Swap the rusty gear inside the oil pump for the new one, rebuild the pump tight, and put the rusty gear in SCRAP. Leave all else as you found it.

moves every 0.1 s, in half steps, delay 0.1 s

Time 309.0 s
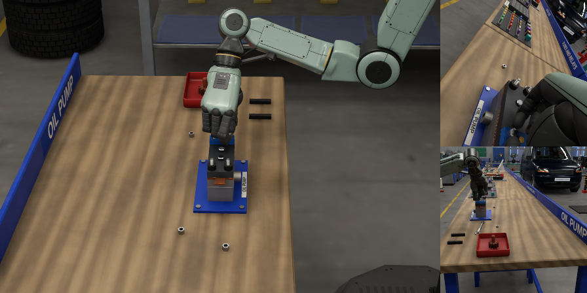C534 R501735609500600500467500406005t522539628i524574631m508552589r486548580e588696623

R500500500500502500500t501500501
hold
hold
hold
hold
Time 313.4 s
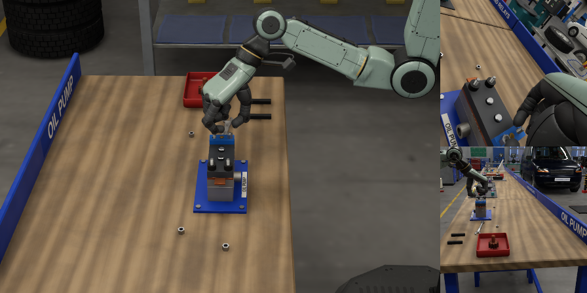C534 R499728607500600500416500446010t522536629i523577630m508553589r486548579e601699619

R455496418500468500500
R453502412500466500500
R453504412498466499500
R453504412497464500500
R453502412499464502500
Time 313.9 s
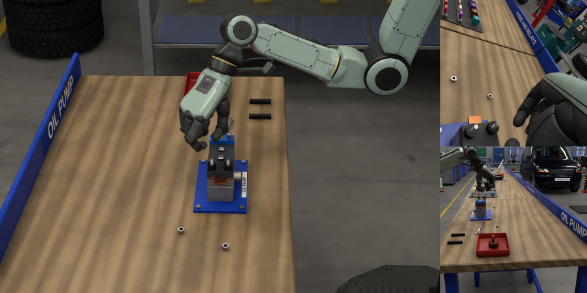C534 R487727584501600501436501423009t522537629i523577630m508552589r486548579e582694615

R453502412499466502500
R454504413497466500500
R456514417499468502500
R459532426499472502500
R476562455499482502500
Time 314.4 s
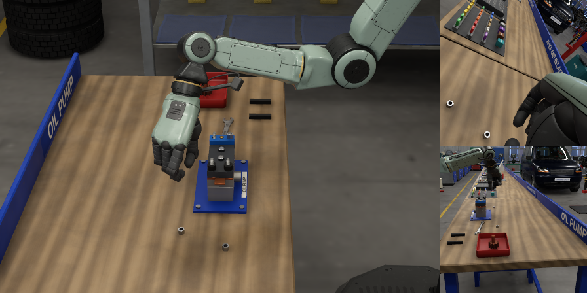C534 R474730561500600501464501407009t522537629i523577630m508552589r486548579e562683606

R493584485
R502588501
R502576504
R500558503
R499540502
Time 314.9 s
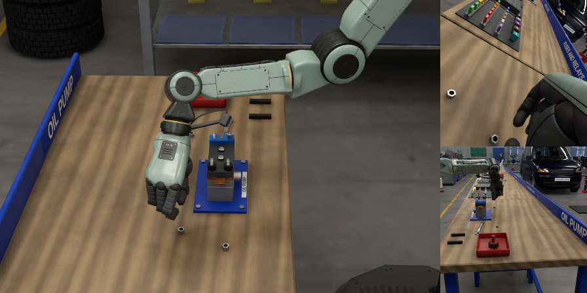C534 R473751557501600500469501405009t522537629i523577630m508552589r486548579e560682605

R499520502
hold
hold
hold
R504510491500494500500
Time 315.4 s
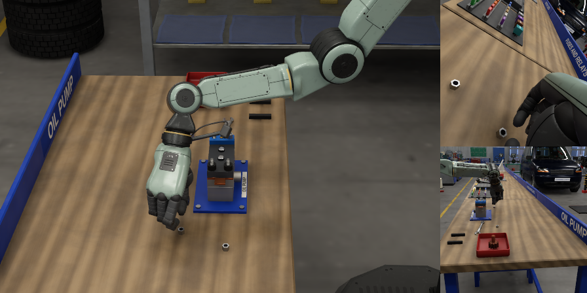C534 R472754557500600500469500405009t522537629i523577630m508552589r486548579e559682605

R506522482500490500500
R503526485
R502526494500496500500
R501522498
R500514500
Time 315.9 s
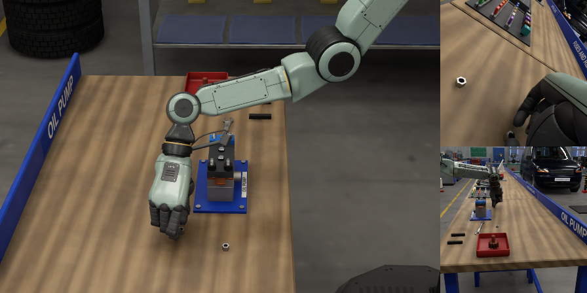C534 R473760554500600500475500403009t522537629i523577630m508552589r486548579e556679604

R502508501
hold
R500500500
hold
Ri500499500
Rt500504500i500496500
hold
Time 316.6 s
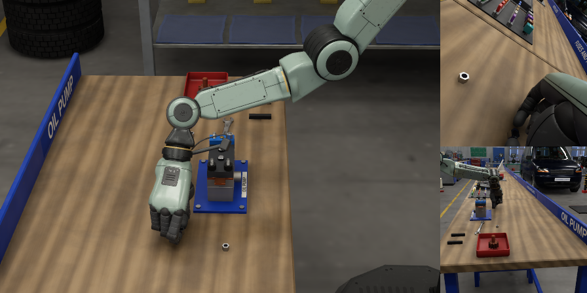C534 R473762555500600500474500403009t522537629i523576630m508552589r486548579e556679604

Ri500495500
Ri500495500
Rt500501500
Rt500502500i500498500
Rt500500499i500499499m500500499
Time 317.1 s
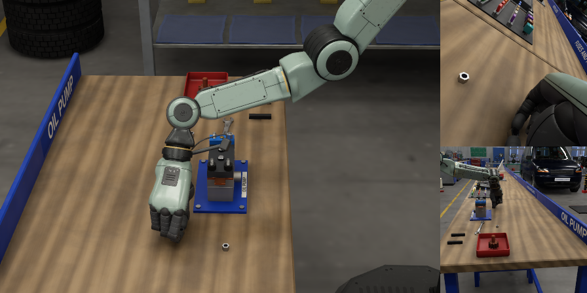C534 R473762555500600500474500403002t522540629i524570631m508552589r486548579e556679604

Rm500500497r500501497
Rt501502499i501497499m500500496r500500496
Rm500500496
Ri500498500m500500496r500501497
hold
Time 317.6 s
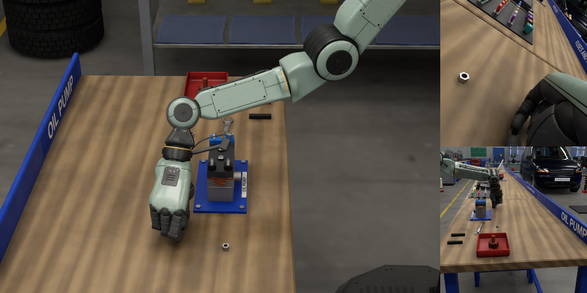C534 R473762555500600500474500403001t522540628i525569630m508553585r486548576e556679604

hold
R500494500
R500486500
R500476500
R500466500
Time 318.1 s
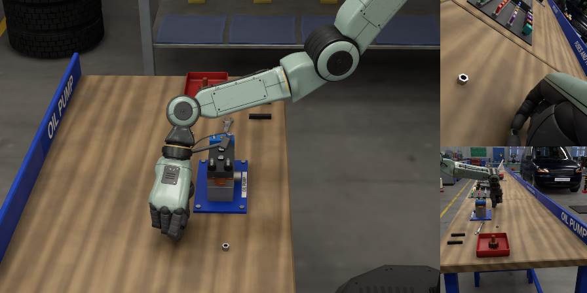C534 R473760554500600500474500403001t522541628i524569631m508553583r486550574e557680604

R500448500
R500434500498500499500
R500420500
R500410503
R506410509
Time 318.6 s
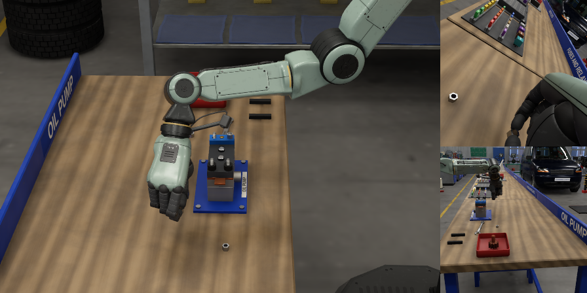C534 R473742554500600499474499403001t522541628i524569631m508553583r486550574e560682605

R512418521
R527448544501496498500
R541476569501494498500
R547492581501494498500
R549498582500494497500
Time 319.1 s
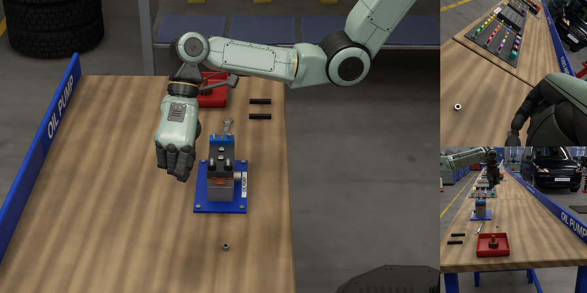C534 R480727566499600500477500403001t522541628i524569631m508553583r486550574e567687611

R543506573500494497500
R536512560501494498500
R522520538
R512526518
R504518508
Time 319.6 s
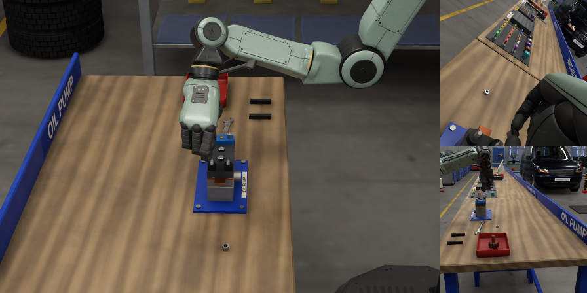C534 R490730582500600499481499402001t522541628i524569631m508553583r486550574e575691616

hold
hold
hold
R500502500
R500504500
R500506500
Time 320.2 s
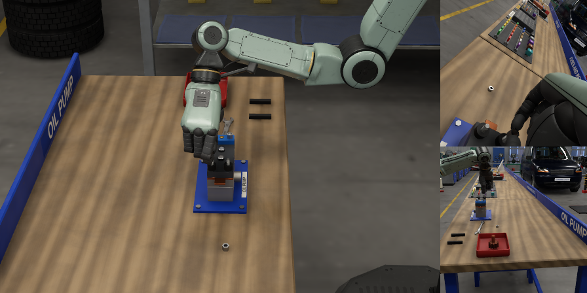C534 R490731582500600500481500402001t522541628i524569631m508553583r486550574e575691616

R500506500
R500506500t500501500i501497499r500500499
R500504500
R500504500
R500506500
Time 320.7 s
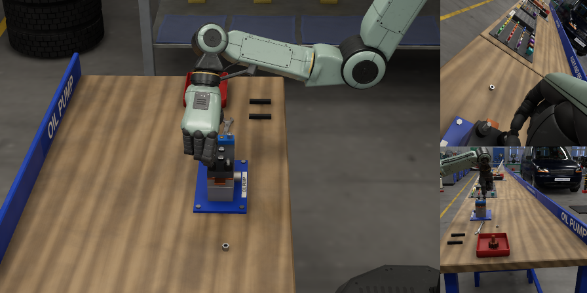C534 R490733582500600500481500402002t522540629i525569631m508553583r486550573e575691616

hold
hold
hold
R500502500500508500500
R500506500500516500500
R502506501500518500500
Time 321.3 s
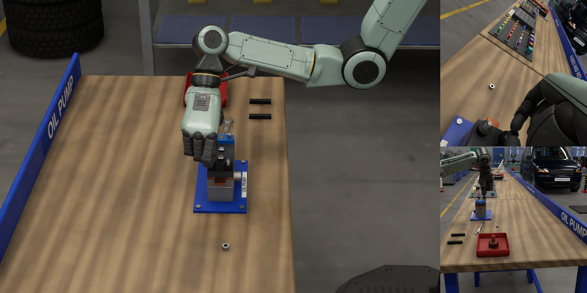C534 R490734582500600500477500403002t522540629i525569631m508553583r486550573e577692616

R502504501500516500500
R500502500500510500500
hold
hold
R499500502i500499499
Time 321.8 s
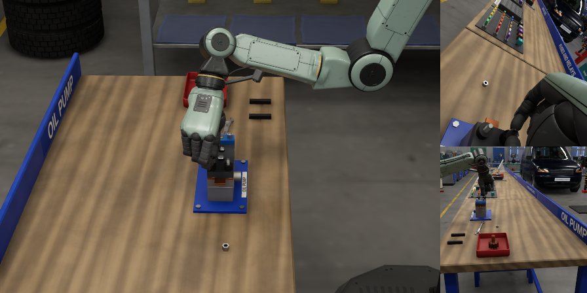C534 R490735582500600500468500405002t522540629i525568631m508553583r486550573e579693616

R497500500500498500500t500501500
R497498500500482500500t500499500i500501500
R496498499500466500500
R488498499500460500500t500499500i500501500
R482498497500462500500t500498500i500501500
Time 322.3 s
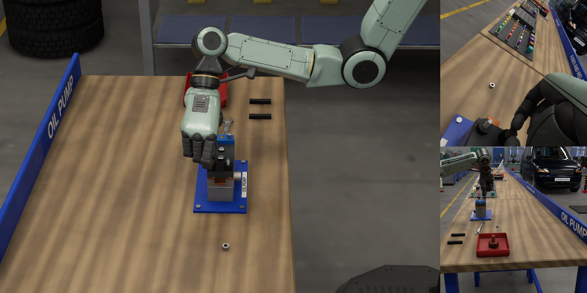C534 R489734582500600500488500401003t522539629i525570631m508553583r486550573e572690616

R488498489500478500500t500498500i500503500
R500500483t500499500i499504500m500500503r500499503
R524500488t500501500m500500505r500499505
R543500499500500500500m500500505r500499505
R538502515t504503499
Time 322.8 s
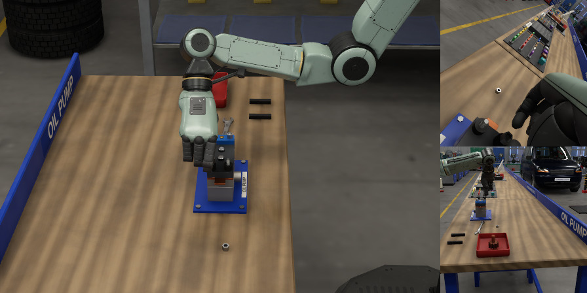C534 R491734580499600500498500400009t518535630i524574631m508552587r486548578e571689615

R521502525
R492500521
R475502511m500500501r500500501
R468500504
R467500498i500498499
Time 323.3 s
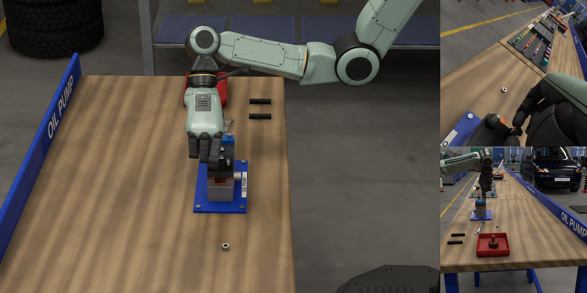C534 R489734584500600500499500400006t523539629i524576631m508552589r486548579e570688617

R480500483t499500500i500497499
R499498470
R526498477
R545500493
R538502515t504502499
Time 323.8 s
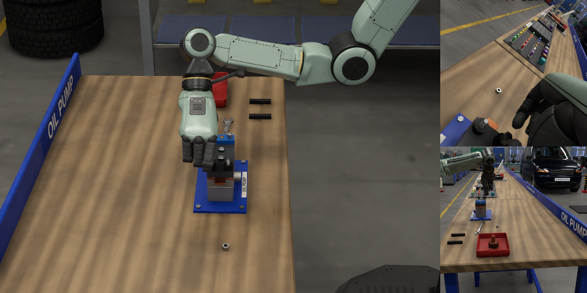C534 R490734580499600500498500400008t516535630i524573630m508552589r486548579e571689615

R522502528t507504498
R494500523t504503499
R476502510t501501500
R466502503t499500500
R461500499i500499500
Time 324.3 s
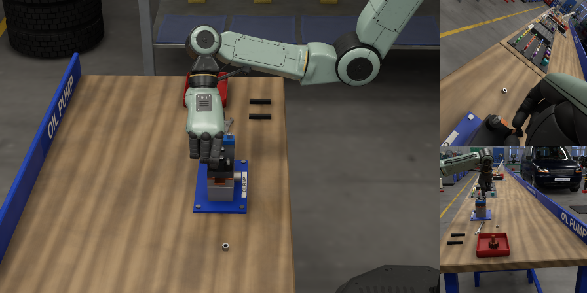C534 R491734584500600500499500400005t523540628i524575631m508552589r486548579e572689617

R479500485
R499498470
R528498475
R545500493
R538502515t504502500
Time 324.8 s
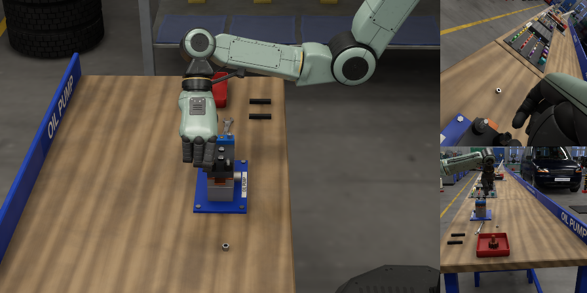C534 R490734580499600500498500400008t515536630i524574631m508552589r486548579e571689615

R523504529t508504499
R495500524t504503499
R476502510t501501500
R467502501t499500500
R464500499
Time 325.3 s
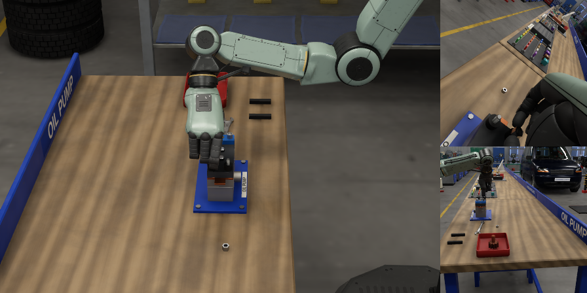C534 R490735584500600500499500400005t523540629i524575631m508552589r486548579e570688617

R479500485i500498499
R498498472
R528498475
R545498493
R538502515
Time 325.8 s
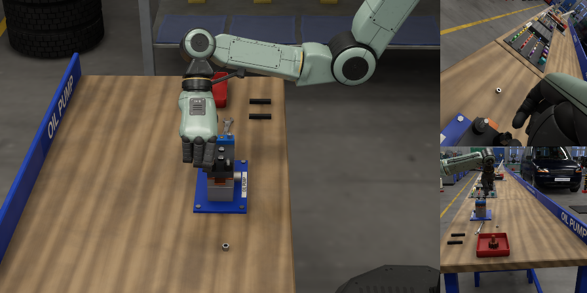C534 R490734580499600500498500400009t516535630i524574630m508552589r486548579e571689615

R522504528t507504498
R494500523
R476500510t501501500
R466502503
R464502501t499500500
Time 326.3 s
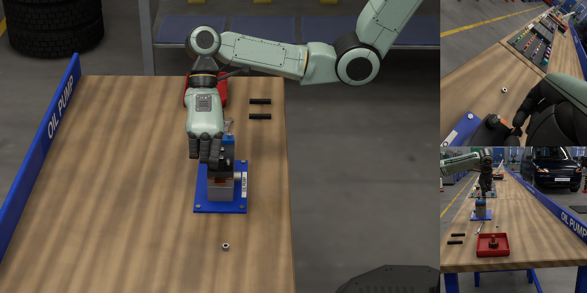C534 R489735584500600500499500400006t523539629i524575631m508552589r486548579e570688617

R480500500
hold
R502498501
hold
R500500497
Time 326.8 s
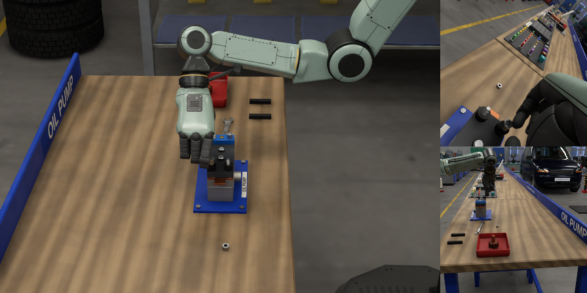C534 R487735584500600500498500400005t522539629i524574630m508552589r486548579e567687617

R500500483
R505500472
R526500477
R545500493
R538502515t504502500
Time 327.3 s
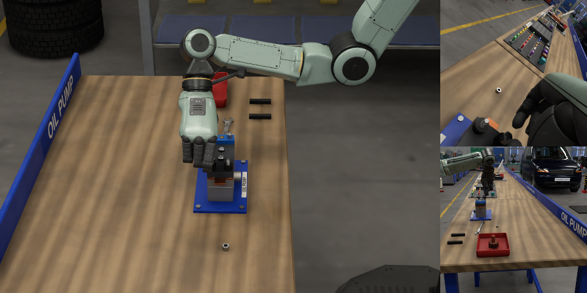C534 R490734580499600500498500400008t516536630i524574630m508552589r486548579e571689615

R520504527t507504499
R494500523
R476502510
R466502503t499500500
R464500499
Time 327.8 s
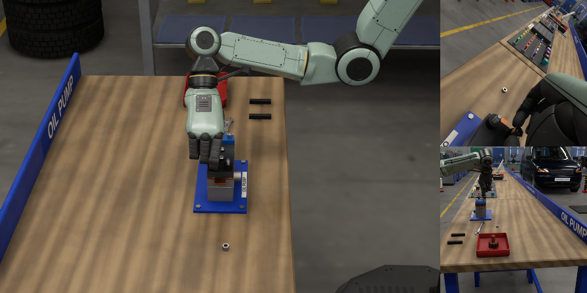C534 R489735584500600500499500400005t523540629i524575631m508552589r486548579e570688617

R482500484
R499498470
R526498477
R544500494
R538502515t504502499
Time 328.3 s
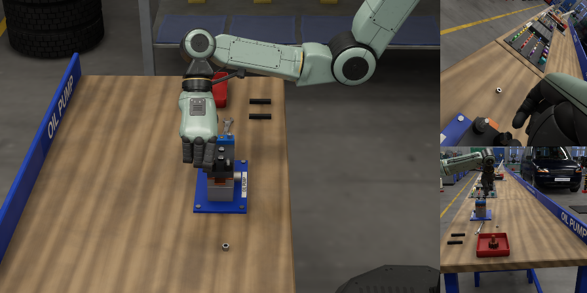C534 R491735580499600500498500400008t517536630i524574630m508552589r486548579e571689615

R520502527t507504498
R494500523
R476502510t501501500
R466502503t499500500
R464500499
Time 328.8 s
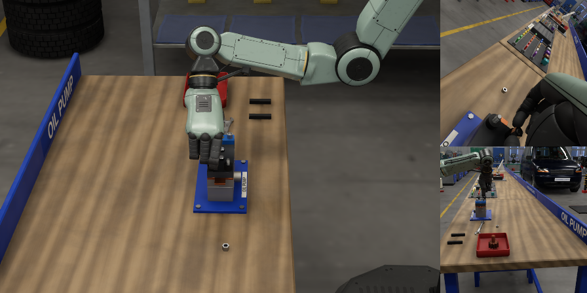C534 R489735584500600500499500400005t523539628i524575631m508552589r486548579e570688617

R480500483
R498498472
R526498477
R545500493
R538502515
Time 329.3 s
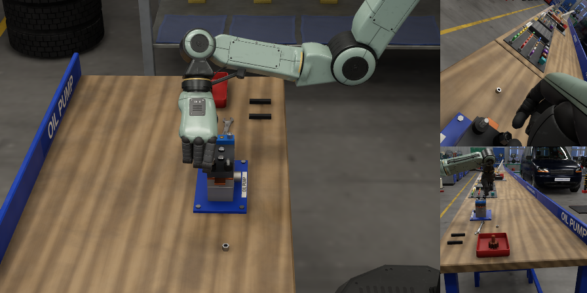C534 R489735580499600500498500400007t516537629i524574630m508552589r486548579e569688615

R525504528t508504499
R496500522
R476500510t501501500
R466500503t499500500
R464500499
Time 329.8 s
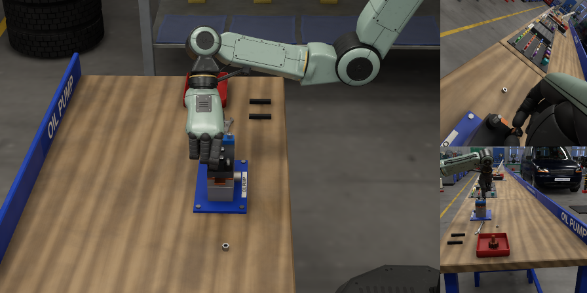C534 R490735584500600500499500400005t523540629i524575631m508552589r486548579e570688617

R479502485
R498498472
R528498475
R545500493
R540502516
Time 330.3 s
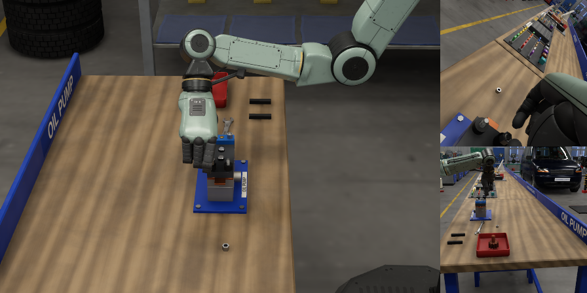C534 R490735580499600500498500400008t515536630i524574630m508552589r486548579e571689615

R525504528t508504498
R494500523t504503499
R475502511t501500500
R466502503
R465500497
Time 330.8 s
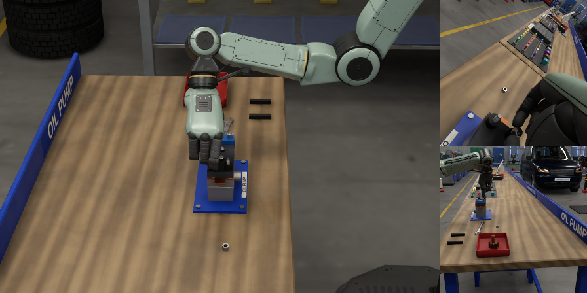C534 R489735584500600500499500400006t523539629i524575631m508552589r486548579e570688617

R482500484t499500500
R500498473
R526498477
R545500493
R538502515t504502499
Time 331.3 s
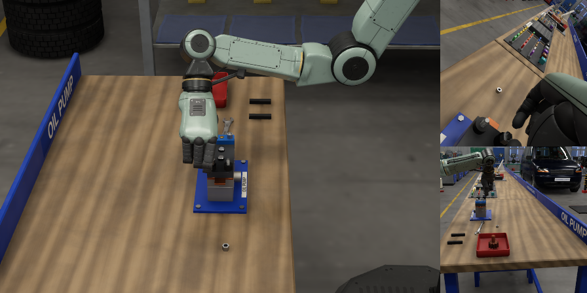C534 R491735580499600500498500400009t517535630i524574630m508552589r486548579e571689615

R523502526t507504498
R506500519t503503499
Rt500501500
hold
R499500502
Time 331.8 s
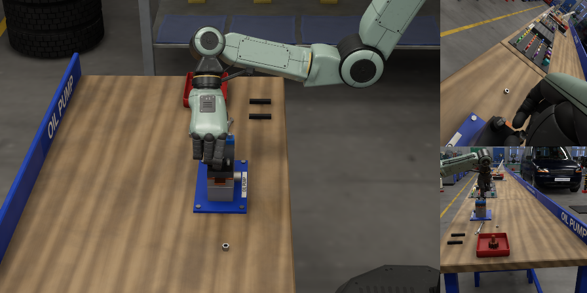C534 R493735584500600500498500400005t523540629i524574630m508552589r486548579e574690617

hold
hold
hold
R499500502
hold
